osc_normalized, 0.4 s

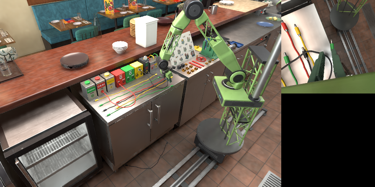R 606 -17 923, -35 -18 -92, -59 80 7, 21. Base. Camera 756 1445 1913, 6 -79 -61, -100 -7 -1

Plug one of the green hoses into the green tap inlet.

[-0.101, 0.042, -0.027, -0.006, -0.006, -0.146, 0.60, 0.000, 0.000, 0.000]
